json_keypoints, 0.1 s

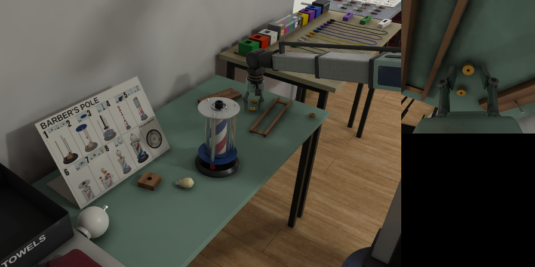R -113 -778 26, 0 0 -100, 64 -77 0, 50. Base. Camera 1225 -81 893, -67 -49 -56, -59 80 0
{"arm": {"points": [-113.1, -777.8, 146.1, -136.0, -751.2, 26.0, -91.0, -805.3, 26.1]}, "base": [0.0, 0.0, 0.000]}

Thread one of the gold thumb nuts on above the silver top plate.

{"arm": {"points": [-113.1, -777.7, 145.6, -123.8, -765.8, 25.6, -103.1, -790.7, 25.7]}, "base": [-0.2, 0.0, 0.000]}
